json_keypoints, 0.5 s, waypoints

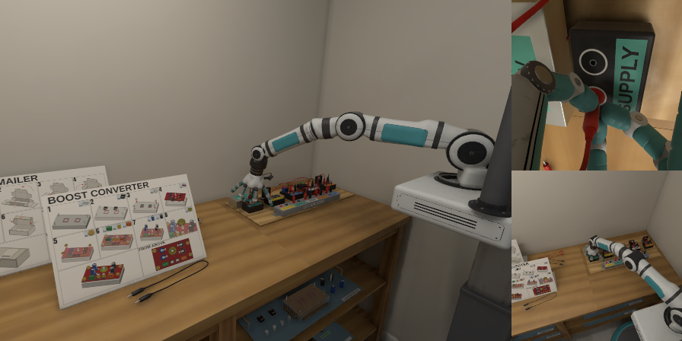R 792 281 53, 20 6 -98, -57 82 -7, 9, tips 0 -12 132, 102 -33 138, 7 9 132, -8 11 133, -101 -33 138. Base. Camera -203 1024 570, 76 -59 -28, -60 -80 4
{"arm": {"points": [767.9, 273.7, 170.5, 800.6, 269.3, 54.3, 784.1, 292.8, 52.3], "thumb": [0.0, -12.3, 131.9], "index": [102.1, -32.8, 138.0], "middle": [7.2, 9.2, 131.9], "ring": [-7.6, 10.8, 132.8], "little": [-101.2, -32.7, 138.4]}, "base": [0.0, 0.0, 0.000]}

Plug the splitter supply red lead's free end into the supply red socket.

{"arm": {"points": [769.4, 274.9, 170.0, 801.3, 271.5, 53.7, 786.3, 292.8, 51.9], "thumb": [0.0, -11.3, 131.2], "index": [101.8, -32.7, 138.2], "middle": [7.2, 8.4, 130.9], "ring": [-6.5, 9.0, 131.7], "little": [-101.1, -32.7, 138.5]}, "base": [0.1, -0.2, 0.000]}
